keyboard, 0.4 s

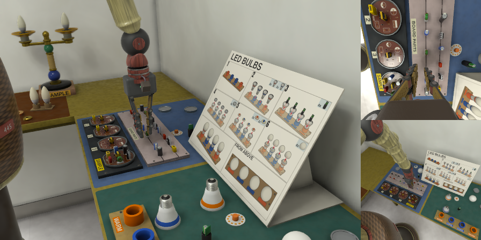R -139 440 988, 0 100 1, 93 0 37, 18. Base. Camera 1286, -2 39 92, 100 6 0

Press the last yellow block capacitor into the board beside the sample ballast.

> d74 f1 s48
